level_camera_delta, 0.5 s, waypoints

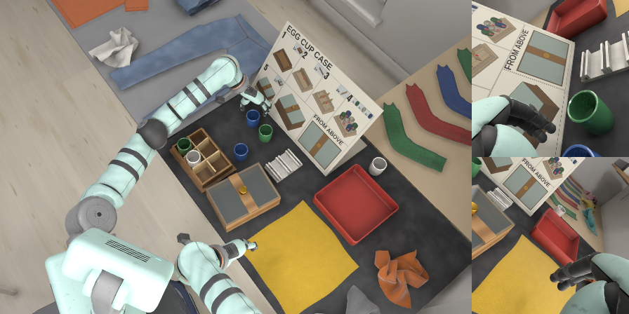R -9 1030 219, 0 100 0, 89 0 46, 81, tips 13 -10 103, 18 89 104, 3 90 105. L 55 1138 718, 0 100 -1, -98 0 21, 61, tips 13 -3 105, 18 -76 106, 3 -76 106. Base. Camera 1228, 0 90 43, 100 0 0

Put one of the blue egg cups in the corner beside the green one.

R500500500 L501534501501500500501t500500500i500500500m500501500 B500500500
